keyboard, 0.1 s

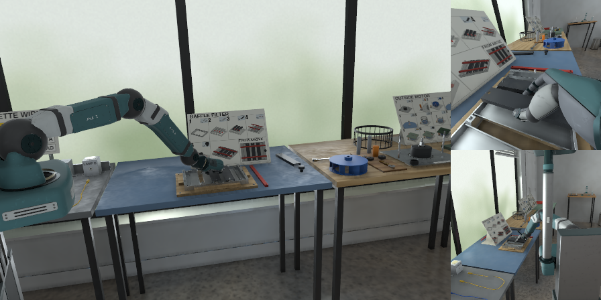R -84 524 1478, -13 69 71, 99 2 16, 22, tips 15 22 125, 15 71 125, 7 45 63. Base. Camera 573, -2 27 96, 100 6 0

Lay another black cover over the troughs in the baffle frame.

> f1 x15
